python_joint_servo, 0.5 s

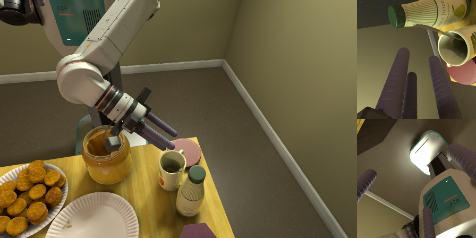R joints 148 38 86 109 97 130 -150, 346 -86 413, 0 0 -100, 0 -100 0, 116. L joints 128 8 42 79 -60 -106 71, 759 215 212, 39 72 -57, -10 -58 -81, 35. Torso joints 729. Camera 1071 124 649, -64 23 -73, 25 97 8
right.servo_j([2.586, 0.662, 1.501, 1.911, 1.699, 2.272, -2.624])
right.gripper.move(0.116)
left.servo_j([2.241, 0.144, 0.725, 1.382, -1.041, -1.844, 1.246])
left.gripper.move(0.035)
torso.move(0.729)

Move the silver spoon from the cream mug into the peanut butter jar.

right.servo_j([2.586, 0.664, 1.502, 1.912, 1.700, 2.271, -2.622])
left.servo_j([2.138, 0.049, 0.669, 1.283, -1.159, -1.801, 1.250])
